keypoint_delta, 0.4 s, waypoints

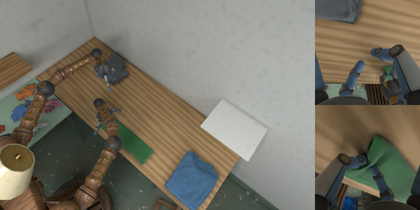R -322 1699 775, 12 99 -10, 76 -16 -63, 12, tips 0 -15 179, 146 0 157, 0 17 179, -146 0 158. L -331 1468 1088, 14 99 4, 96 -14 24, 28, tips 0 24 179, 146 0 157, 0 -23 178, -146 0 158. Base. Camera 2520, 5 87 49, 100 -6 0

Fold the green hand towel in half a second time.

R501502499516497489497500504t500506500i500500500m500495499r500500500 L500500500505500501496501499t500501500i500500500m500500500r500500500 B500500500
